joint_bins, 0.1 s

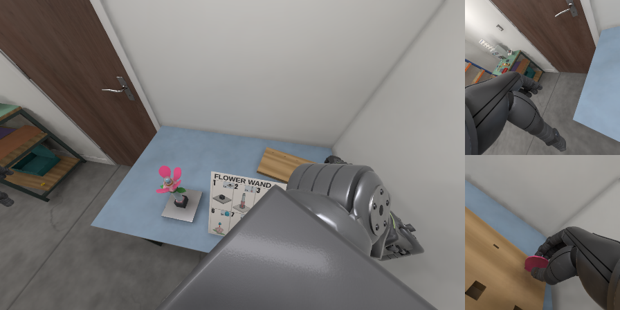R joints -42 28 50 72 26 -19 32, 91 -734 62, 9 -24 -97, 35 -90 26, 13, tips 12 26 104, 20 52 105, 6 51 106, -8 34 55, -18 33 50. L joints 114 49 -110 105 73 -64 61, 575 196 425, 0 0 -100, -100 0 0, 81, tips 13 10 103, 18 -89 104, 3 -90 105, -11 -90 102, -24 -88 86. Torso joints 837. Base. Head -44 51. Camera 106 -54 741, 45 -44 -78, -70 -72 0

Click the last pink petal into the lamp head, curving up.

128 128 128 128 128 128 128 13 128 129 128 128 127 128 128 127 128 128 128 128 128 128 128 128 128 128 128 128 128 128 255 128 128 128 128 128 128 128 128 128 128 128 128 128 128 128 128 128 128 128 128 128
